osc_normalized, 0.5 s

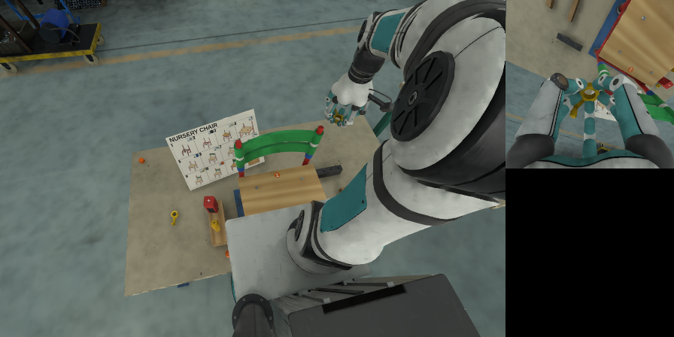R 392 -182 518, 0 -1 -100, 42 91 -1, 25, tips 0 -21 146, 19 -6 146, 12 16 146, -13 17 146, -20 -7 147. Base. Head -12 62. Camera 3 173 1033, 46 -10 -88, -21 -98 0

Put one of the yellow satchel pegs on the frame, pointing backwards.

[-0.017, 0.279, -0.041, -0.012, 0.001, 0.161, 0.86, 0.000, 0.000, 0.000, 0.000, 0.000, 0.000, 0.000, 0.000, 0.000, 0.000, 0.000, 0.000, 0.006, 0.004, -0.005, 0.000, 0.000, 0.000, 0.000, 0.000]
